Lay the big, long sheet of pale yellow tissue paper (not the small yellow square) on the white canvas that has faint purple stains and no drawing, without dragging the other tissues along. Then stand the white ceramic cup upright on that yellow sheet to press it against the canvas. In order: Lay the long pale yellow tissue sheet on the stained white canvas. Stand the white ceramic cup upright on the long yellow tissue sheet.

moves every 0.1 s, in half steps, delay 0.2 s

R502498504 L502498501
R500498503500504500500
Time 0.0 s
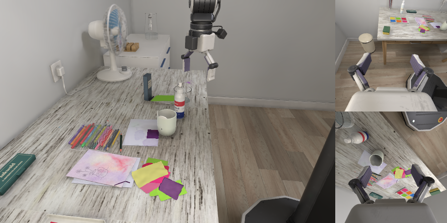C530 R528567421500600500564500423096e534479491 L614566246410540519518495598096e685469237

R496498502500508503496
R488496503500516507500
R480494503500526510493
R470494504498540513500
R460492504497552518495
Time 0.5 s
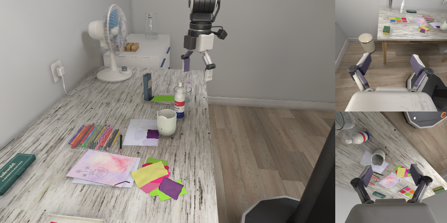C530 R525567420497600500556502417088e533478491 L614567246410540519518495598096e685469237

R454490499495558521500
R453486496492560521496
R456486493489560522500
R459486493485558521495
R459486493483558520500
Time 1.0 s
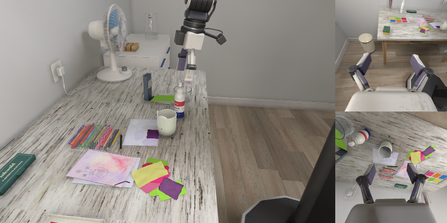C530 R514565420481598501511503401079e530469486 L614567246410540519518495598096e685469237

R458484490480558520495
R460482487479556519500
R463482483476552517496
R467482481474550516500
R470484481472550515495
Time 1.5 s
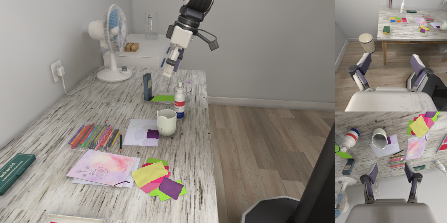C530 R504562416466594498466486407065e527462479 L614566246410540519518495598096e685469237

R471484479471548514500
R472484477469546510496
R474484474467544508500
R477484474465544507495
R479484470467544506500
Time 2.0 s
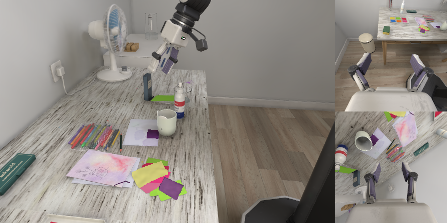C530 R497559411456589493438464430056e524456473 L614566246410540519518495598096e686469237

R480484469463544503495
R484486467463542500500
R487488466461538499496
R489488467462536498500
R492488467463536496495
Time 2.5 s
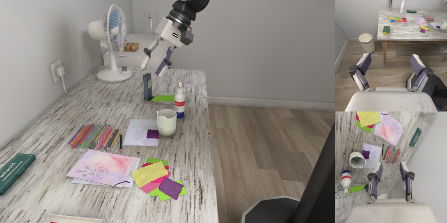C530 R492555403449584484420446474041e521449462 L614566246410540519518495598096e686469237

R496490465463536493500
R500492463463536490496
R500492463462536488500
R504494463463534486496
R506494465464532484500
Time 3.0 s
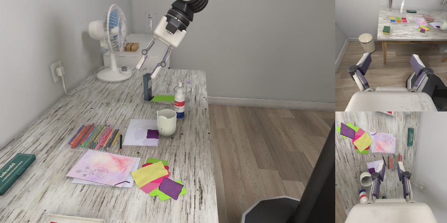C530 R490553394447581474415449515032e519444452 L614566246410540519518495598096e686469237

R507496466466532483500
R510498465465532480500
R513502465466532478497
R514502466469530478500
R515502469471530475500
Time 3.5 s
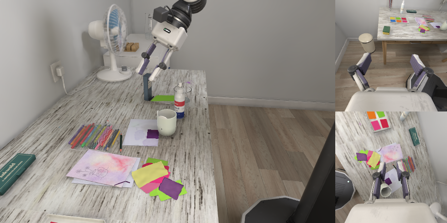C530 R492553385451580465418471550025e518441442 L614566246410540519518495598096e686469237

R515502472475528477500
R516502477480524480500
R513502485484516484500
R509502491489510487500
R505500496495506494500
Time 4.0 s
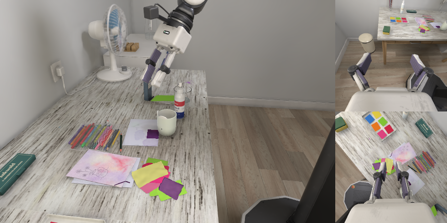C530 R495554378457581460428496569025e518439433 L614567246410540519518495598096e686469237

R503500500
hold
hold
hold
hold
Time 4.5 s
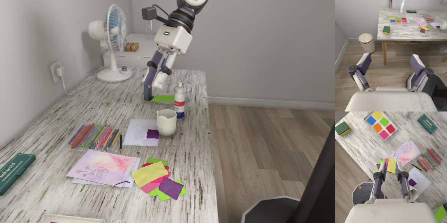C530 R496554377458581459430500571025e518439432 L614566246410540519518495598096e686469237

R502498504
R501496506
hold
R502498504
hold
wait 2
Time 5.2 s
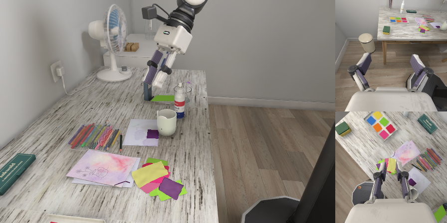C530 R496554377458581459430500571025e518439433 L614566246410540519518495598096e686469237

R500500503 L502502501
R500508503e500512497 L502510501e493512500
R500522503e500524497 L500520503e494524501
R500534503e501536496 L500532503e497536500
R502544501e497544493 L502542501e491544499
R502554501e497552488 L502554501e482552497
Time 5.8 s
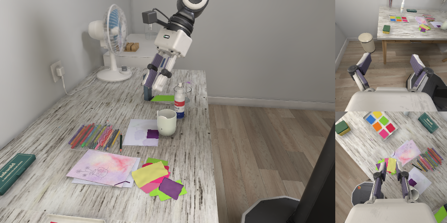C530 R496558377458581459430500571025e518443433 L614570246410540519518495598096e685473237

R502556501e495554487 L502556501e481556499
R500552503e499552492 L500552503e487552498
R500548503e499550494 L500548503e490550500
R502544504e500548497 L502544504e496548499
R503544502e501548496 L503544502e496548499
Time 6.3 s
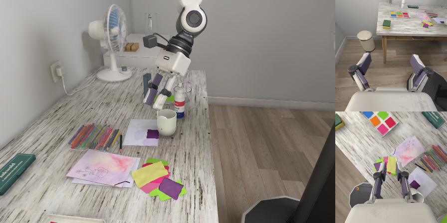C530 R496570377458581459430500571025e518453432 L614582246410540519518495598096e684484237

R502544501e499546494 L502544501e496548499
R502546501e500548493 L502546501e491548499
R499544502e501546496 L500544500e493546500
R500544503e500546497 L502544501e496546499
R500544503e500546497 L502544501e496546499
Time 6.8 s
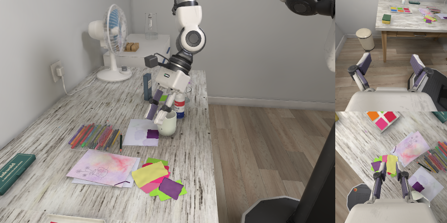C530 R496583377458581459430500571025e518466432 L614595246410540519518495598096e684497237

R502546501e499548494 L500546503e493548500
R502548501e499550494 L500548503e493550500
R502550501e499550494 L502548501e493550500
R500546503e500548497 L502544501e497548500
R500544503e500548497 L502544501e496548499
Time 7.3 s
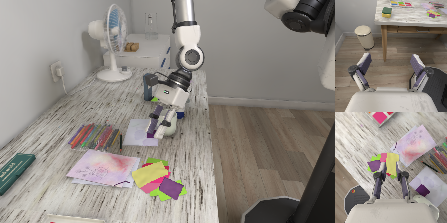C530 R496594377458581459430500571025e518478432 L614607246410540519518495598096e684509237

R500540503e501544498 L500542503e497546500
R502534501e503540502 L502534501e506540502
R502524501e503528502 L502522501e507528500
L502510501e502516501
hold
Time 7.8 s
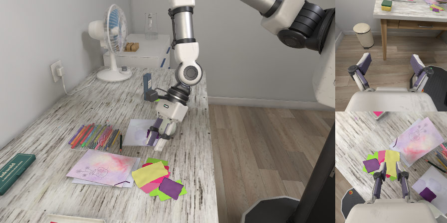C530 R496604377458581459430500571025e518488433 L614616246410540519518495598096e686519237

hold
hold
R500500503
hold
R499502502
R493510495
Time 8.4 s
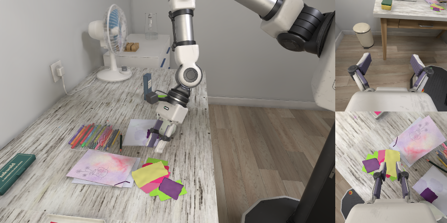C530 R496604377458581459430500571025e518489433 L614616246410540519518495598096e686519237

R488524486
R477540477
R472552470
R467560467
R470558469
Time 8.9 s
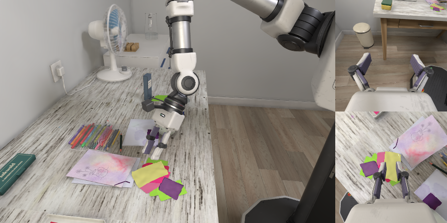C530 R492611373458581459430500571025e516493421 L614616246410540519518495598096e686519237

R475550477
R483538486
R489530492
R493522495
R497514498
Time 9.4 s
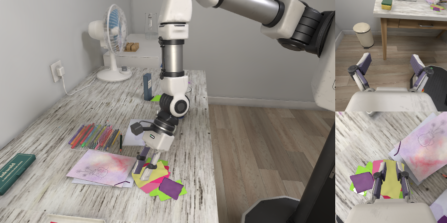C530 R486622368458581459430500571025e514501408 L614617246410540519518495598096e686519237

R500514500
hold
hold
hold
hold
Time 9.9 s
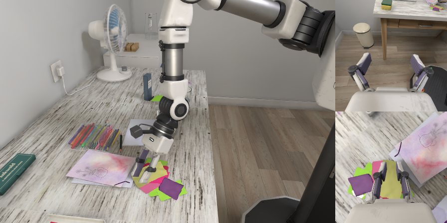C530 R486623367458581459430500571025e514503406 L614616246410540519518495598096e685519237

hold
R500510500501500498492
R501506498501500498490
R502506497501500498490
R504506498500500500492
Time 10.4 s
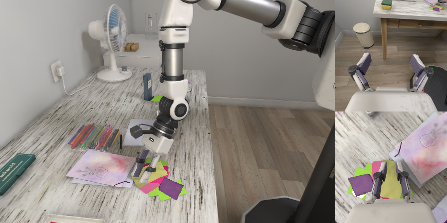C530 R486623366458581459430500571016e514503406 L614617246410540519518495598096e685519237

R506506499
R504506501500500500495
R504506501
R504506501
R504506501
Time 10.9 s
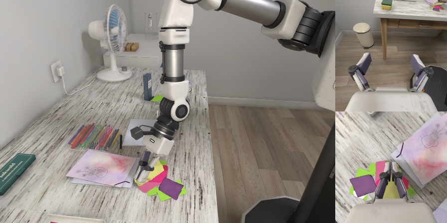C530 R486623366458581459430499571002e515503404 L614616246410540519518495598096e685519237

hold
R503500502
R502490504
R501472506
R499452509
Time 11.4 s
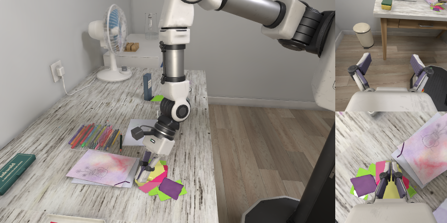C530 R487623365458581459430499571002e515503404 L614617246410540519518495598096e685519237

R497432515
R493424520
R492434519
R494454515
R497478508
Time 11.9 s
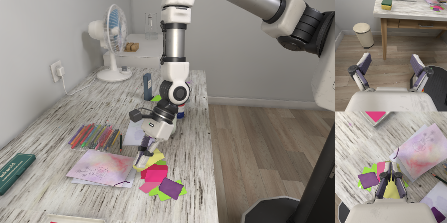C530 R485609368458581459430500571002e517491417 L614616246410540519518495598096e686519237

hold
hold
hold
hold
R500498507498506499500
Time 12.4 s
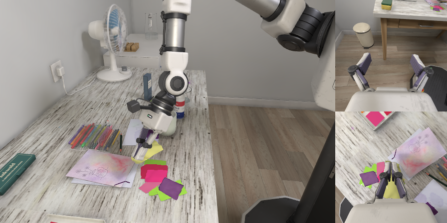C530 R485606369458581459430500571002e518489419 L614617246410540519518495598096e686519237

R497496515495514497500
R494496525493526495500
R493496537491536491500
R491496547491546491500
R491496555490552490500
R491498560493556490500
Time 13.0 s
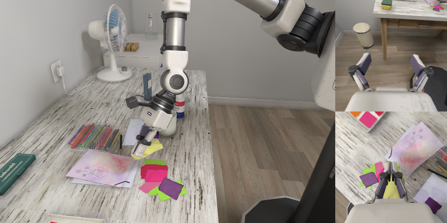C530 R484605373455581462441505581002e518489423 L614617246410540519518495598096e686519237

R489498563494558491500
R488498565499560492500
R490500566500560493500
R491502567502562494500
R490504569503562495500
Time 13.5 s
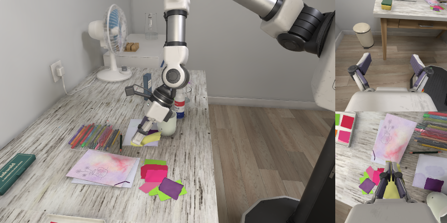C530 R481605387448583479483514598002e518489432 L614616246410540519518495598096e686519237

R490504569508560496500
R490504569510558497500
R492506570511558498500
R492508570514560498500
R493508569514560498500
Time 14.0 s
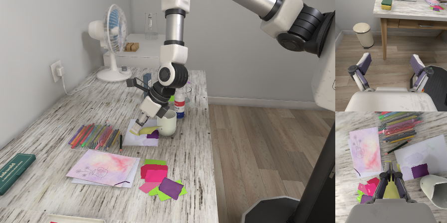C530 R479606405449585511536510593002e518490433 L614616246410540519518495598096e685519237

R492508566513560499500
R492508566512560501500
R495510563512558501500
R496520554510552500500
R497530542509544501500
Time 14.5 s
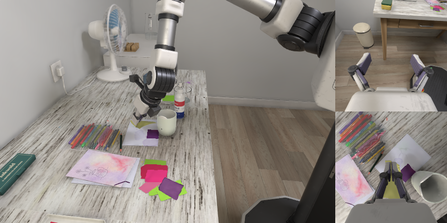C530 R477609421463583541576502565002e516494430 L614617246410540519518495598096e686519237

R497540528506530502500
R500546514502516501500
R503544507500506500500
R502538504
R502526501
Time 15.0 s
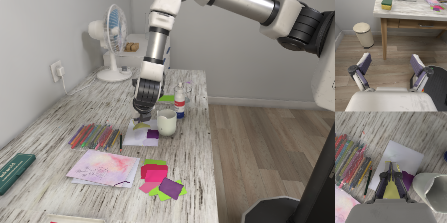C530 R476616428476581553591500542002e513501425 L614617246410540519518495598096e686519237

R502516501
hold
hold
hold
R502498501500500500526
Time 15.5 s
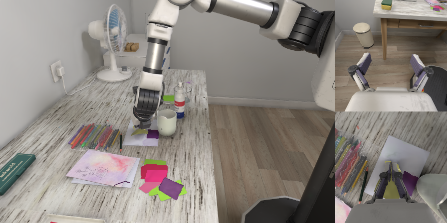C530 R476622428476581553591500542002e511506421 L614616246410540519518495598096e686519237

hold
R500496503
R500494503
R500488503
R502480501
